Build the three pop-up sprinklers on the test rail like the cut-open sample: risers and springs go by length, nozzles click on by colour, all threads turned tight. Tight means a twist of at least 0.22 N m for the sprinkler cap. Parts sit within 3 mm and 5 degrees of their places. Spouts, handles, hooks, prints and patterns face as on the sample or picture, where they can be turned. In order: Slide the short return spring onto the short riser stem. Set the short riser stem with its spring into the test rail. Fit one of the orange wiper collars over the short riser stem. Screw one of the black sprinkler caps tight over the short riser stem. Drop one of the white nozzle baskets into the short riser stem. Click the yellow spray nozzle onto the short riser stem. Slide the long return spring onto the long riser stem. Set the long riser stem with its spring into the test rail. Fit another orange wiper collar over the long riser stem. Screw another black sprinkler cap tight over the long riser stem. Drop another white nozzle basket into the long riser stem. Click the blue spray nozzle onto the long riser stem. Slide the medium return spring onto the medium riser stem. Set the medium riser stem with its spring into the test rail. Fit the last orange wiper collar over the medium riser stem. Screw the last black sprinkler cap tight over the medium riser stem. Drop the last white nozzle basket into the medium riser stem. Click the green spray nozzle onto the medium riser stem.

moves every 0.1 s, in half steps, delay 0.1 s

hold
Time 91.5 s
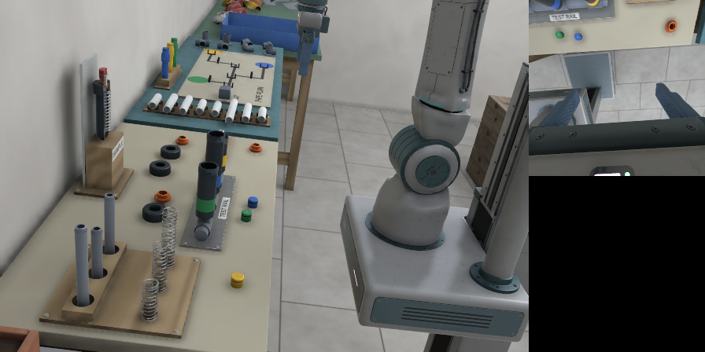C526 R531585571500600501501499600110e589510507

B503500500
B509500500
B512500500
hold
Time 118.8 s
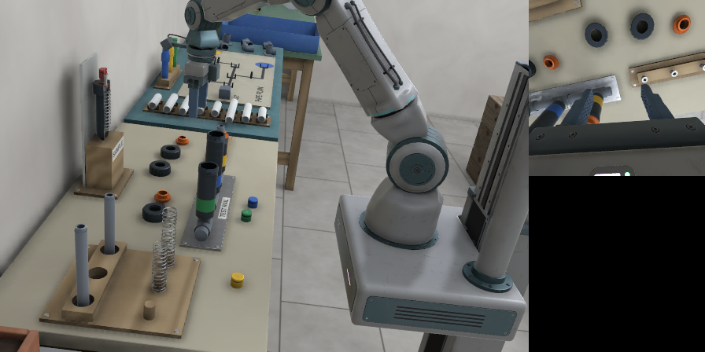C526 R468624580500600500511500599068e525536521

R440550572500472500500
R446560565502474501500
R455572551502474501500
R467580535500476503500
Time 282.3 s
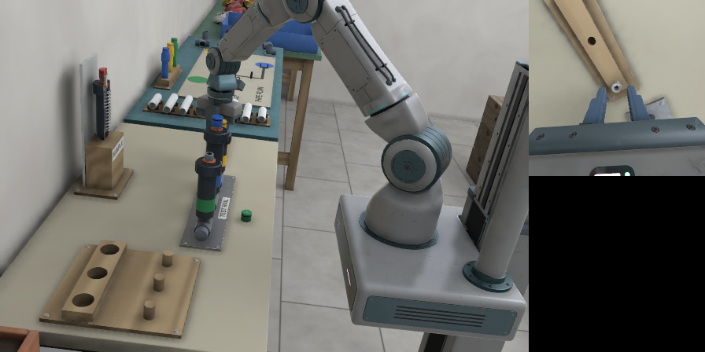C526 R483652591499600500591500459029e528540537

R500520500
R502514501
hold
hold
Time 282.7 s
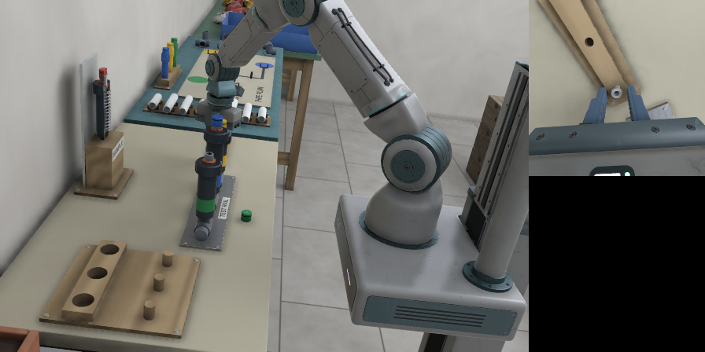C526 R483655591500600500591500459029e527542538

R500498500500500500482
hold
R500500500
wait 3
R500472497
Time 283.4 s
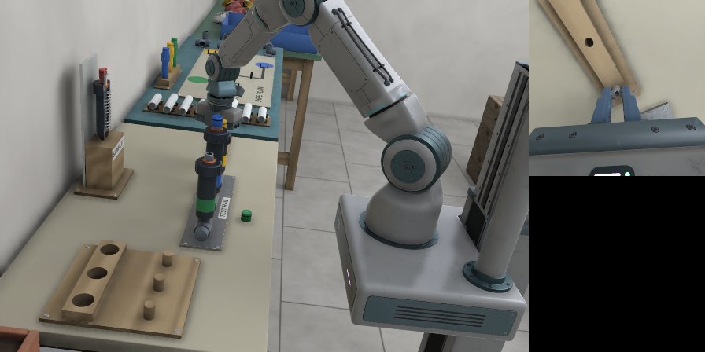C526 R483655591500600500591500459014e527542538

R500440494500498500500
R499412489500488500500
R497400482500478500500
R498398472500474500500
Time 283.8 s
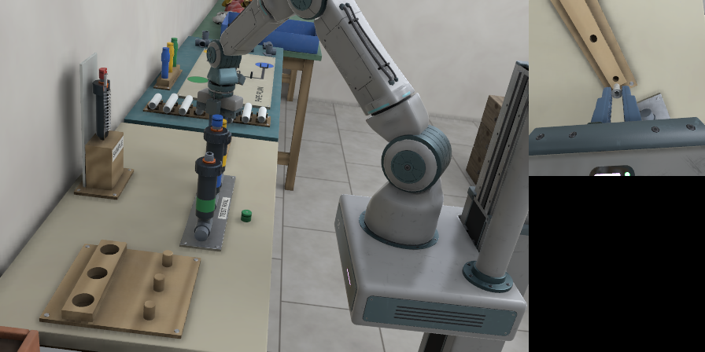C526 R483641590499600500593501464014e533534533

R500400460498472499500
R499408449498472499500
R499414441500472500500
R501424432500472500500
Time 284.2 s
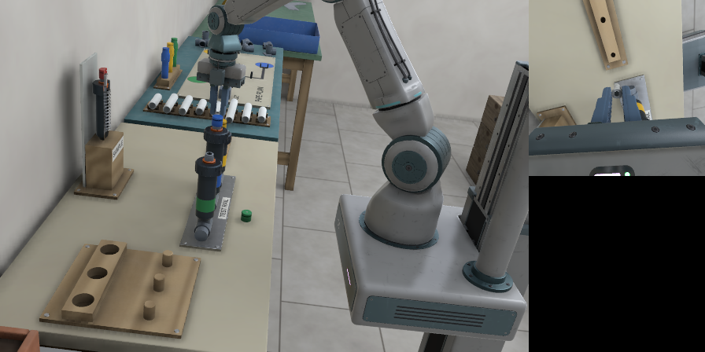C526 R483620580500600500599500484014e543524524

R501430423498472499500
R501438413498472499500
R499446406500472500500
R500452399500472500500
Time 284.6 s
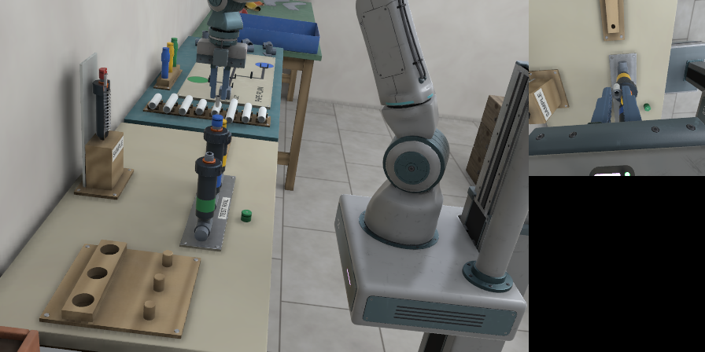C526 R484605563500600500600500505014e553517514

R499458395498472499500
R500464394498472499500
R500470391500472500500
R500470391500470500500
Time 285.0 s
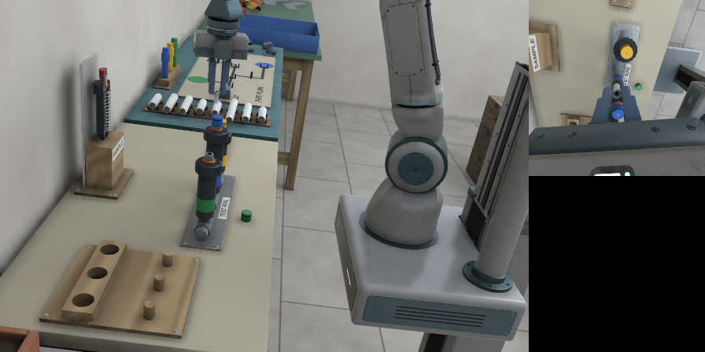C526 R484597541500600500597500526014e563513507

R500474391498470499500
R500484397498472499500
R502496403498476499500
R502512416499478502500
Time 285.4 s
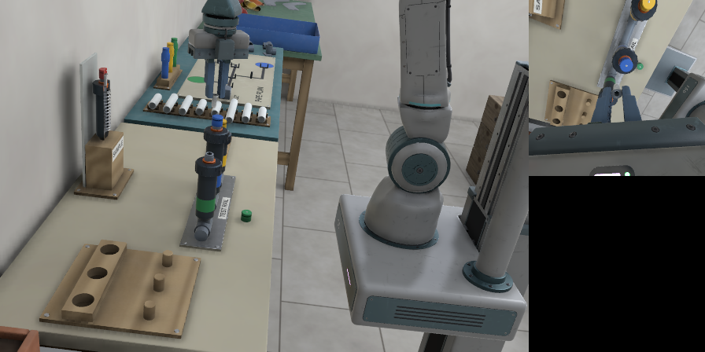C526 R485592518500600501589499546014e569511502

R500528431499480502500
R501546448500484500500
R501558466500488500500
R500554482
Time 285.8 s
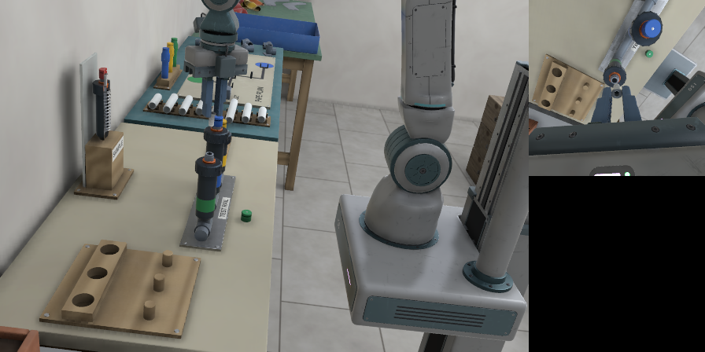C526 R485600504500600501582500557014e567511500

R501540493
R501520498
R500506500
hold
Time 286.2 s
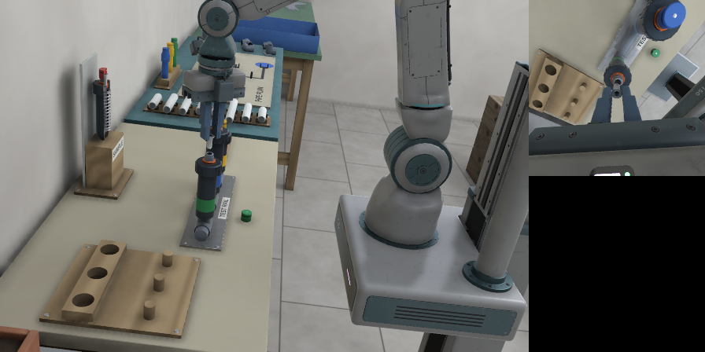C526 R485607502500600500581500559014e565512500

hold
R502508501
R505514504
R503516503
R502514501
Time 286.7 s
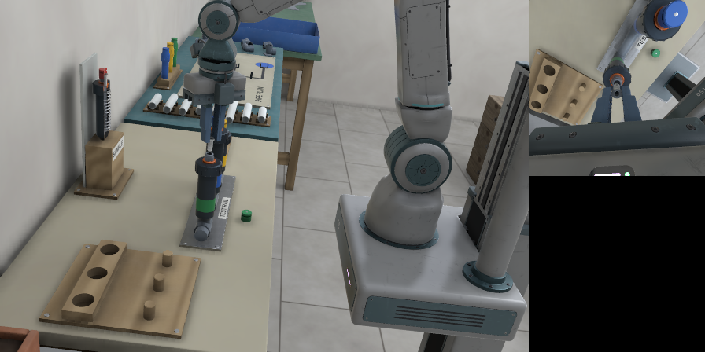C526 R486609503500600500581500559014e565512500

R500520500
R500524500
R500526500
R500522500
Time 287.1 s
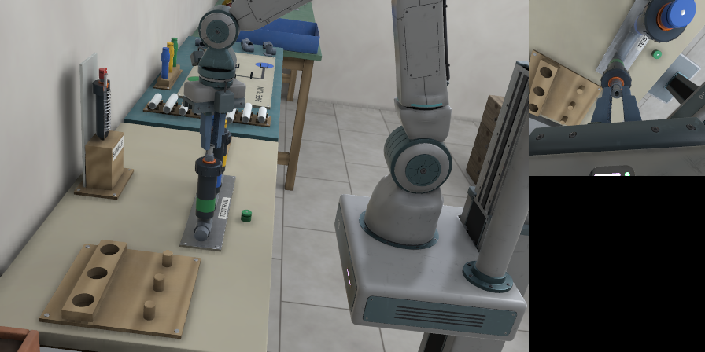C526 R486613503500600500581500559014e563513500

R500512500
R500504500
hold
hold
R500500500
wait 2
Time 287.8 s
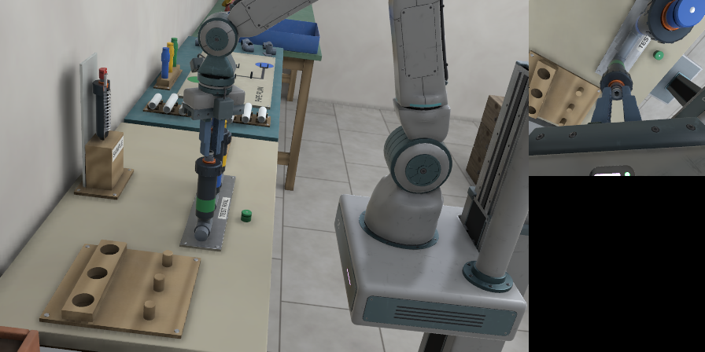C526 R486615502500600500581500559014e562513500

hold
R500500500500500500510
hold
hold
hold
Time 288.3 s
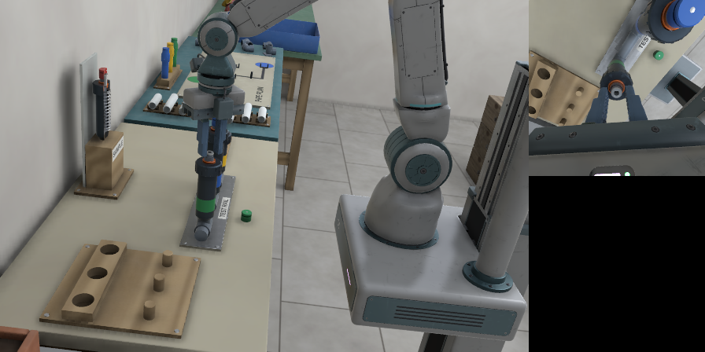C526 R486615502500600500581500559024e562513500

R502492501
R505470504500496500500
R512456511500492500500
R524462521500488500500
R538484533500482500514
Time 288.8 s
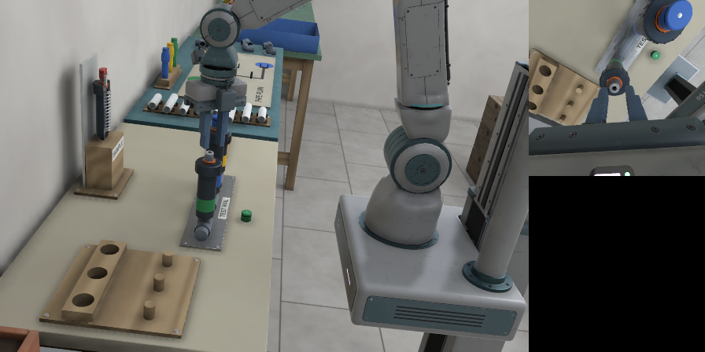C526 R488609504500600500579500562024e567511501

R552516543500476500500
R559542549500472500500
R554560545500472500500
R546574538500472500500
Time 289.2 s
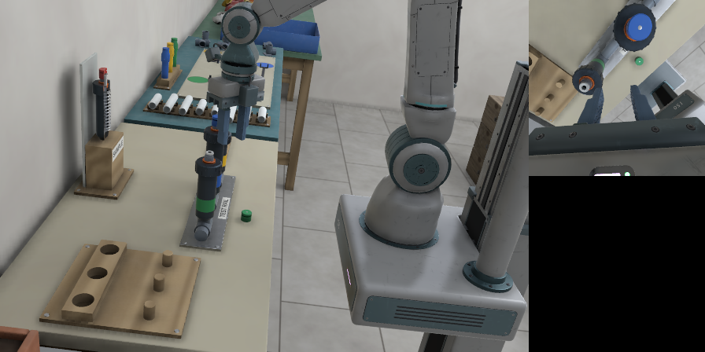C526 R498614514499600500566500575038e573510502

R539586531500470500500
R530594526500468500500
R523600520501468498500
R518600513501470498500
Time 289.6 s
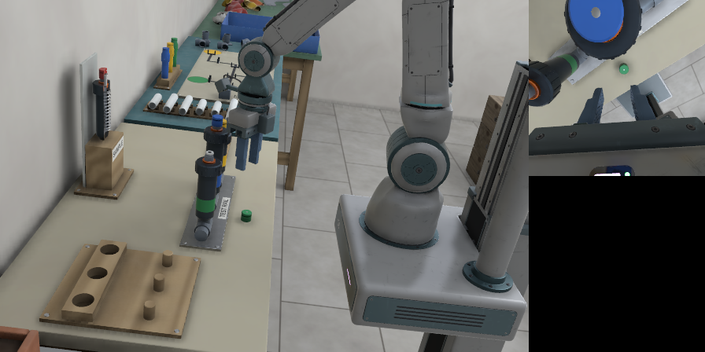C526 R506633520500600500547500588038e563513505

R512590508500474500500
R505572504500482500500
R502552501502490501500
R500532500
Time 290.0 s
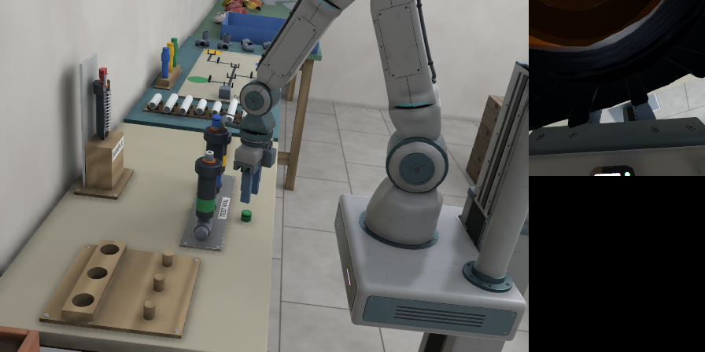C526 R507651522501600500532500595038e549518509

R502514501
hold
hold
R498516499
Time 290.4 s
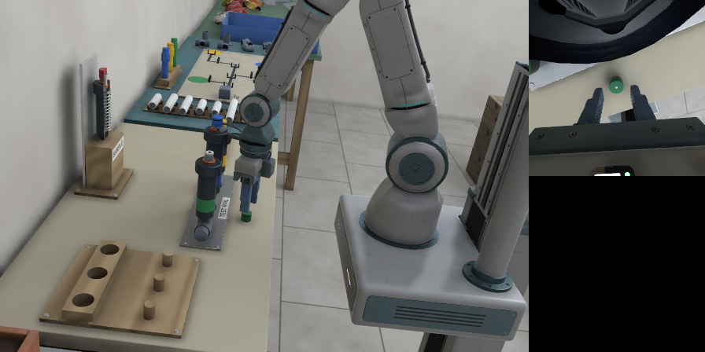C526 R508654522500600500531500595038e548518510

R497532500
R497536500
R499528502
R502516501
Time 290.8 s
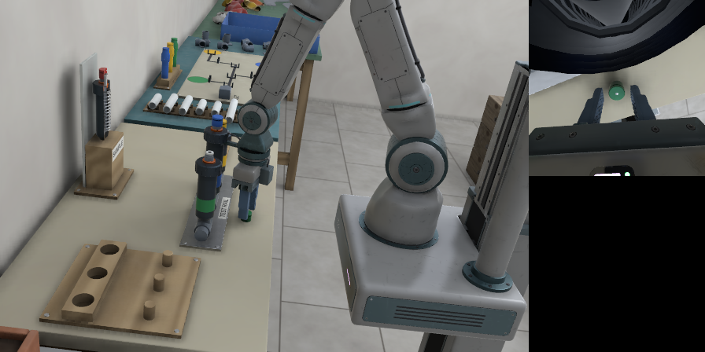C526 R507660522500600500531500595038e541522511

hold
R500500500
R500500500500500500474
hold
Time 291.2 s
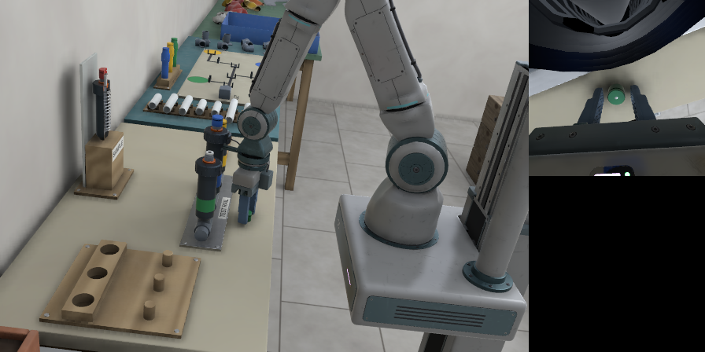C526 R507662522500600500531500595038e540522512

hold
hold
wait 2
R498474499
R498444499500498500500
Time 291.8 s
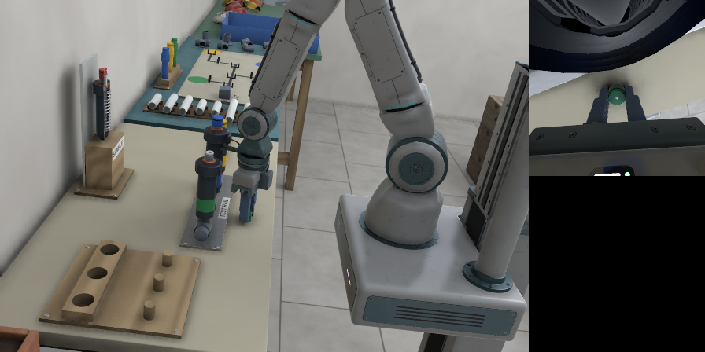C526 R507661522500600500531500595022e542521511

R497418497500494500500
R495404496498492499500
R491398492498490499500
R488398489500490500500
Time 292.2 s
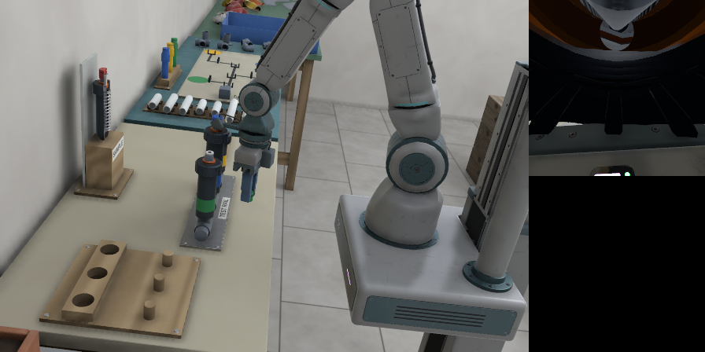C526 R506643521500600500527500596022e560514506

R482400487500490500500
R478406483498490499500
R470416476498490499500
R463428470500490500500
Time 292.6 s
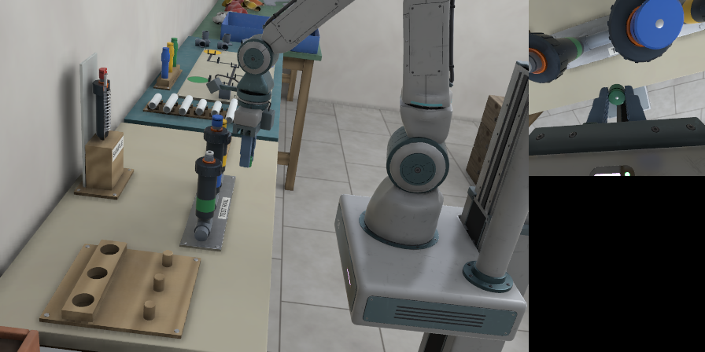C526 R503622518500600500520500598022e572511503

R455444460500490500500
R449458455500492500500
R445470454500494500500
R446480455500494500500
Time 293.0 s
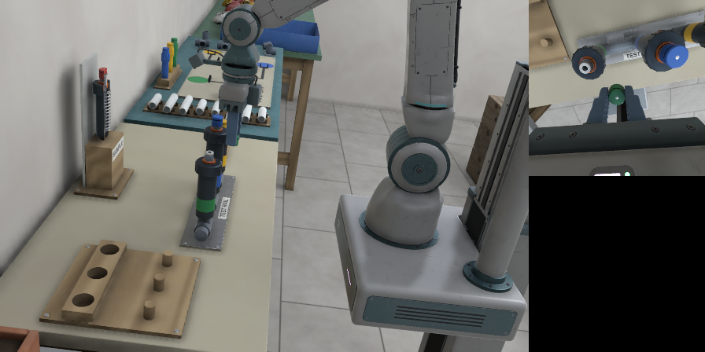C526 R493610509500600501513499599022e570511502

R461496466
R476508479
R489508491499500502500
hold
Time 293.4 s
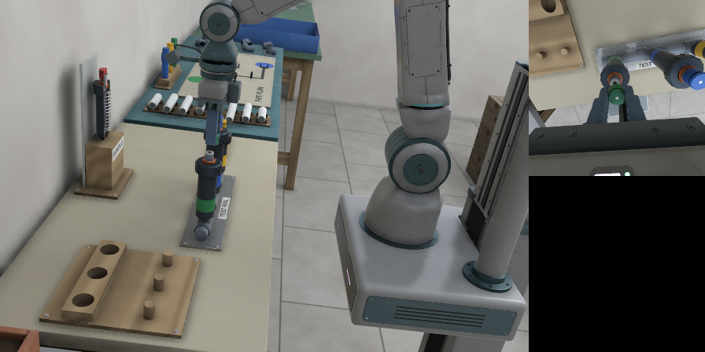C526 R486609503500600500511499599022e564512501

hold
hold
R500508503
R500514503
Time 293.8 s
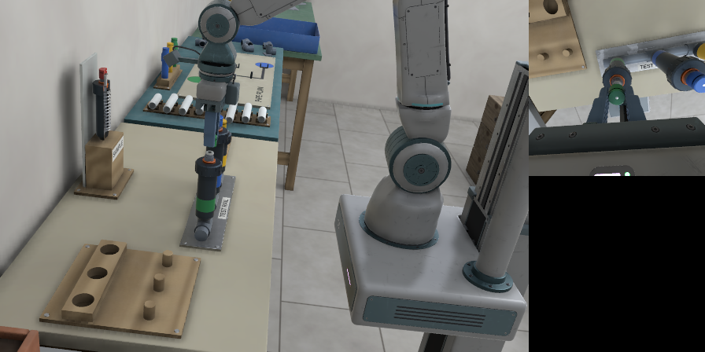C526 R486610502500600500511500599022e564512501

R499518502
R500518500
R500516500
R500516500
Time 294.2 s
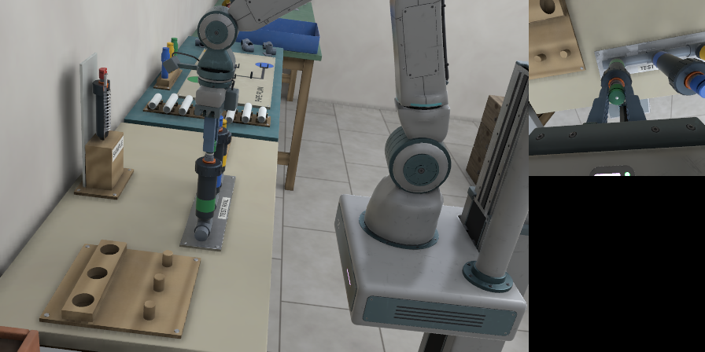C526 R486614503500600500511500599022e562513501

R500516500
R500520500
R502526501
R502530501
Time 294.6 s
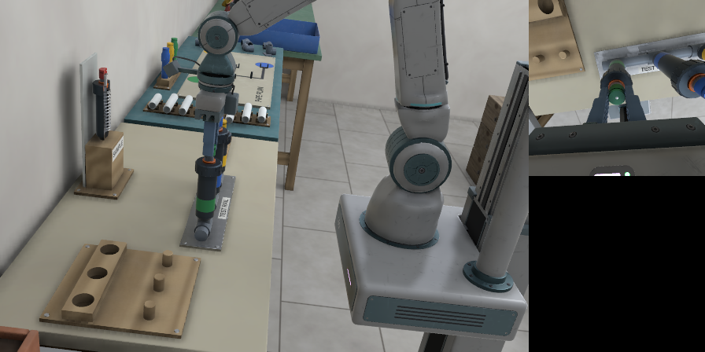C526 R485615503499600500511500599022e562513501

hold
hold
hold
R502510501
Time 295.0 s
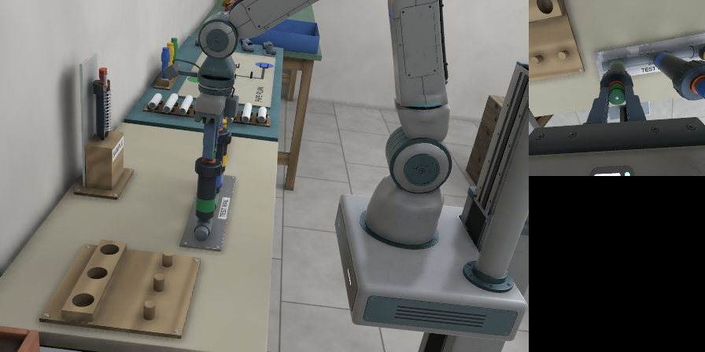C526 R485616503499600500511500599022e561513501

R502500501
R502498501
hold
hold
R502498501500500500511
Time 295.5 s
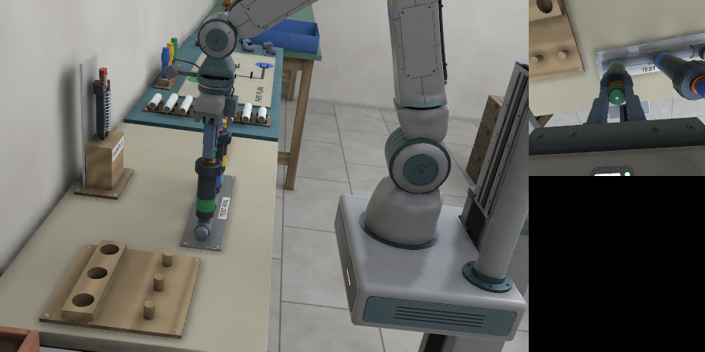C526 R485616503500600500511500599022e562513501

hold
hold
hold
R498486499
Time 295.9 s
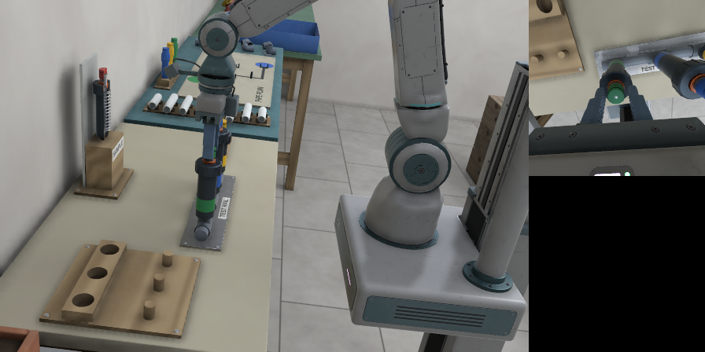C526 R486616503499600500511500599033e562513501

R498462499
R503436500500500500540
R508416499500500500540
R527416500500500500529
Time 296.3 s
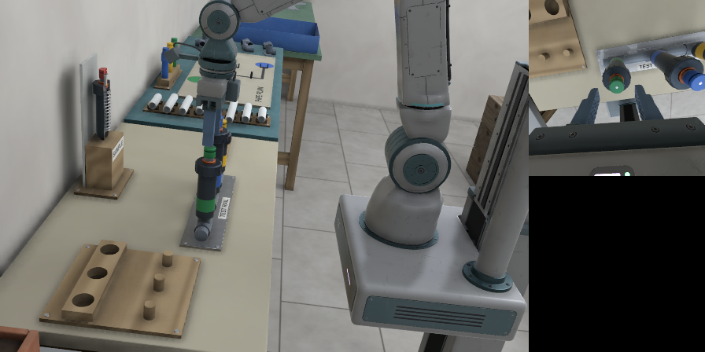C526 R486603503499600500511500599073e568511501

R552432498
R572452497
R583470496
R578484496
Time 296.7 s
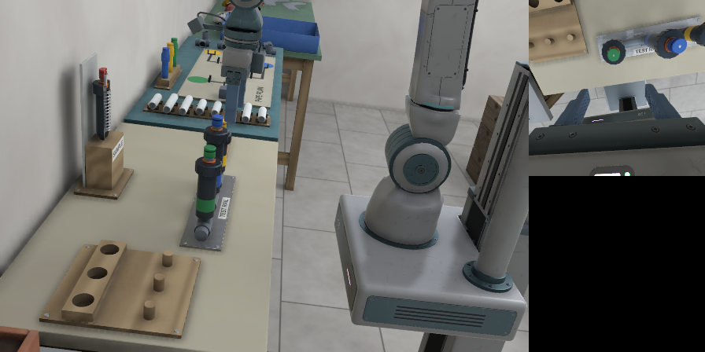C526 R501592502499600500511500599080e585509499

R561490497
R538494499500500497500
R517498499
hold
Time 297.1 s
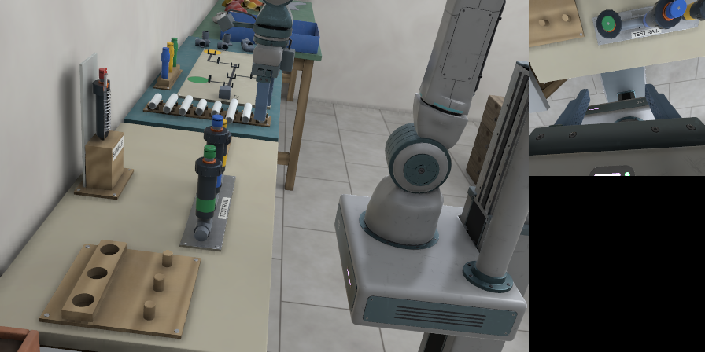C526 R510590502500600500511500599080e595510498

hold
hold
hold
hold
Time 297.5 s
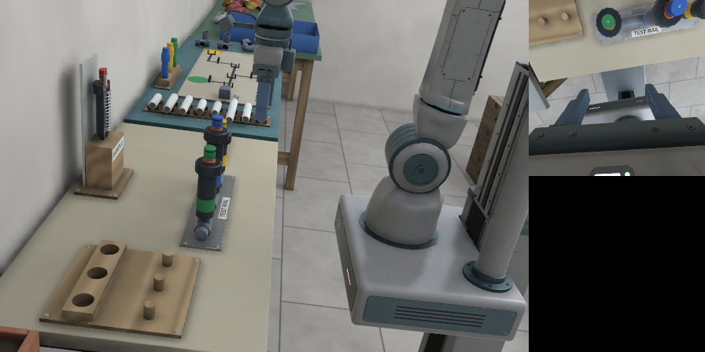C526 R510590502500600500511500599080e594510498

hold
hold
hold
hold
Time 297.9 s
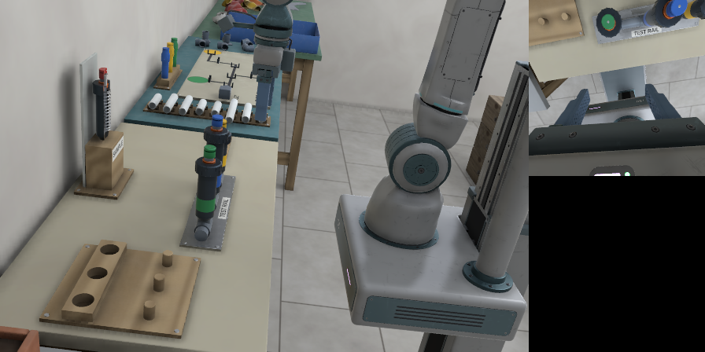C526 R510590502500600500511500599080e594510498

done
